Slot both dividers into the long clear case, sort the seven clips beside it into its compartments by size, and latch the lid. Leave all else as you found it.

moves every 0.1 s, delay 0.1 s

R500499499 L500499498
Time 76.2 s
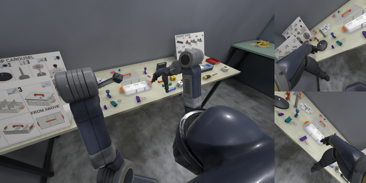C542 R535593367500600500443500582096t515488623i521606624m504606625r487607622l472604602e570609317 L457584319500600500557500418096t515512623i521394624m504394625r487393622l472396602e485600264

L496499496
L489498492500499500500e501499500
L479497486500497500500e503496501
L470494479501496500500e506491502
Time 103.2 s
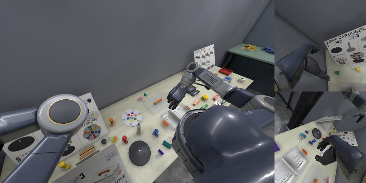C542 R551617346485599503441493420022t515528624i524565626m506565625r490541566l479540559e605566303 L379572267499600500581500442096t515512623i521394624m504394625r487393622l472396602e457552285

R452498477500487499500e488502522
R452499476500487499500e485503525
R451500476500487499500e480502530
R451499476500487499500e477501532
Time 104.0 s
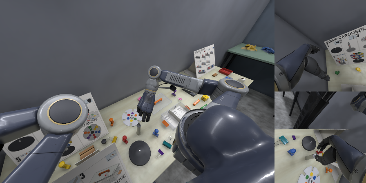C542 R509617326490599497476495403022t515528624i524565626m506565625r490541566l479540559e585567329 L379572267499600500581500442096t515512623i521394624m504394625r487393622l472396602e457552285

R451499476501487499500e451501532
R451499476500487500500e444500529
R451500476500487499500e443500524
R452500476501488499500e438499519
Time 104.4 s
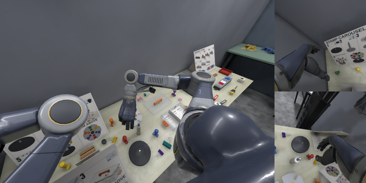C542 R488617316493600496496496400022t515528624i524565626m506565625r490541566l479540559e561566341 L379572267499600500581500442096t515512623i521394624m504394625r487393622l472396602e458552285

R451499476501488499500e435499513
R452499475501487499500e434498507
R452499475501487500500e433498500
R452501476501487500500e435499494
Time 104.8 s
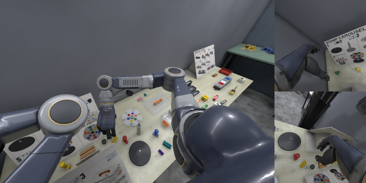C542 R467617306496600496515497401022t515528624i524565626m506565625r490541566l479540559e532565345 L379572267499600500581500442096t515512623i521394624m504394625r487393622l472396602e458552285

R452503476501487500500e433499487
R454511477502486499500e437502481
R458520478502485499500e441507475
R467532482502485500500e449512473
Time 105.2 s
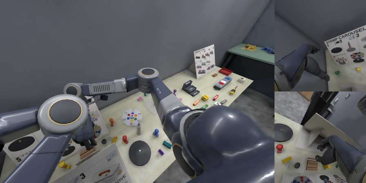C542 R446620296498600497535498406022t515528624i524565626m506565625r490541566l479540559e504566337 L379572267499600500581500442096t515512623i521394624m504394625r487393622l472396602e458551285

R475541487502486500500
R483545491502487500500
R489544494501489500500
R495534496501493500500e485514483
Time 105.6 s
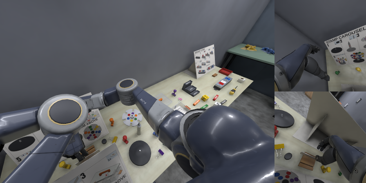C542 R436638291500600499554499416022t515528624i524565626m506565625r490541566l479540559e489575325 L379572267500600500581500442096t515512623i521394624m504394625r487393622l472396602e458552285

R499522498e492507491
R501510499
hold
hold
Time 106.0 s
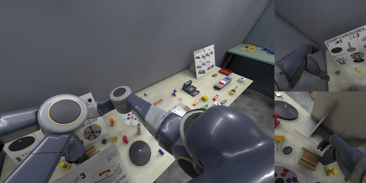C542 R435647291500600500557500418022t515528624i524565626m506565625r490541566l479540559e488577323 L379572267500600500581500442096t515512623i521394624m504394625r487393622l472396602e458552285

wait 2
R501499500
hold
R502499500
hold
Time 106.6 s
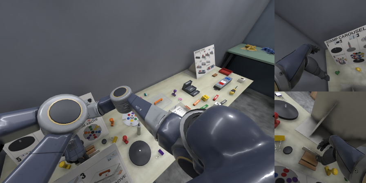C542 R435647291500600500557500418022t515528624i524565626m506565625r490541566l479540559e488577323 L379572267500600500581500442096t515512623i521394624m504394625r487393622l472396602e458552285

hold
hold
R501508499
R500516499
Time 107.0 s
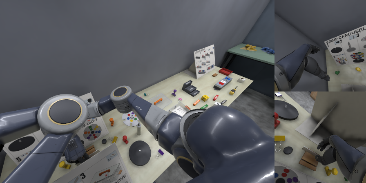C542 R435648291500600500557500418022t515528624i524565626m506565625r490541566l479540559e488577323 L379572267500600500581500442096t515512623i521394624m504394625r487393622l472396602e458552285

R500518499
R501516500t500504500i500495500m500495500
R501510500t500505500
R501504499500501501500t500505500i500494500m500495500
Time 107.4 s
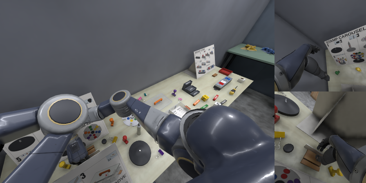C542 R435655291500600500557500418016t515531624i524562626m506562626r490541566l479540559e487581321 L379572267500600500581500442096t515512623i521394624m504394625r487393622l472396602e458552285

R501501499t500504500i500494500m500494500
R501501500500500500500t500504500i500494500m500495500
Rt500504500i500494500m500494500
Rt500504500i500494499m500494499
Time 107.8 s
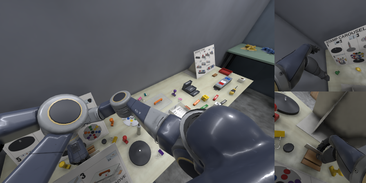C542 R434656291500600500557500418004t515536624i524555626m506556626r490541566l479540559e487582321 L379572267500600500581500442096t515512623i521394624m504394625r487393622l472396602e458552285

R501499499t500504500m500495499
Rt500502500i500498500
R501498499t501506498i499497499m500498499r500500499
R501491499t501512495i498494497m500495497r500500497l500500498
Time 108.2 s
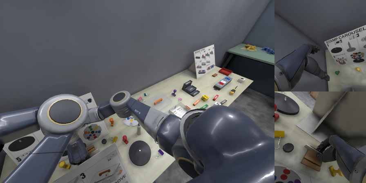C542 R434655291500600500557500418000t515537625i524552626m506552625r490541566l479540559e487582321 L379572267500600500581500442096t515512623i521394624m504394625r487393622l472396602e458552285

R501483500t502517493i497491496m499493496
R501478500r500500497l501500497e502487506
R502474499m499493496r500500497e500486506
R503472500500502500500l501501498e503486508
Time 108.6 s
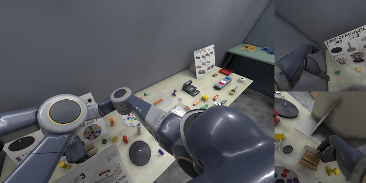C542 R435646291500600500557500418000t515539624i523552625m506552625r490541562l479540556e488577324 L379572267500600500581500442096t515512623i521394624m504394625r487393622l472396602e458552285

R504470501500503500500r500500497l500500498e508487510
R508463503500506500500e514484515
R513456506500510500500m499493497r500500497l500500498e520480520
R521455510499513499500e530480524
